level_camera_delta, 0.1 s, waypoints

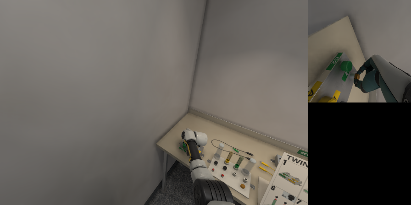R 258 661 612, 42 80 42, -71 0 71, 6, tips 15 32 124, 16 60 126, 7 45 63, -10 42 56, -22 42 51. Base. Camera 719, 0 49 87, 100 0 0

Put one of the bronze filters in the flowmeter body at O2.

R500502500500500500504t500496500i500503500m500500500r501499500l501499500 B500500499
